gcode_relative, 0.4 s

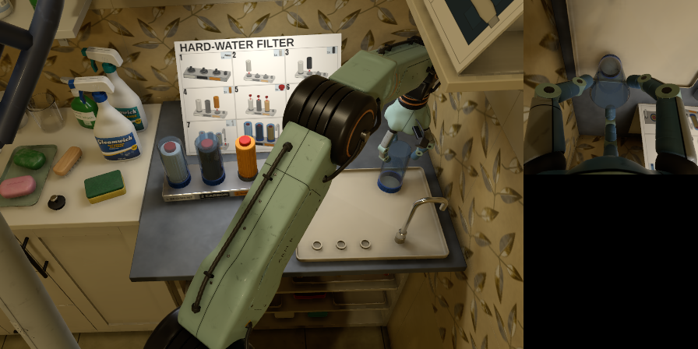R 598 -182 132, 0 0 -100, 6 100 0, 57, tips 0 -38 146, 30 17 147, -32 18 146. Base. Camera -166 -179 910, 58 27 -77, 37 -93 -4

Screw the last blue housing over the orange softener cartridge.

G91 G1 X-1.0 Y0.0 Z3.7 A0.0 B0.0 C0.0 S38.0
M100 (thumb) 0.0 17.8 -7.2
M100 (index) -23.2 -14.2 -12.1
M100 (middle) 22.0 -12.8 -11.7
